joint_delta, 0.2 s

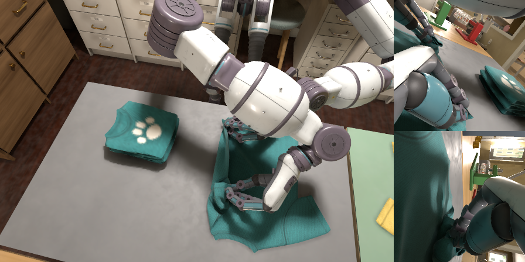R joints 131 -2 -109 72 -135 108 -128, 861 50 56, -1 -84 -55, 100 -2 2, 0, tips 20 52 153, 31 63 155, 5 64 154. L joints 72 56 -52 127 46 -26 86, 647 15 37, -2 -90 -44, -99 6 -9, 0, tips 19 -45 154, 30 -60 154, 6 -63 153. Torso joints 279. Base. Camera 1061 -13 694, -49 -10 -87, -19 98 0

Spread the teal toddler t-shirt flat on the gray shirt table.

R484486515481479510488500t507534484i497475488m502489494 L498512499498513521496501t507462483i498522489m501509496 B500500500
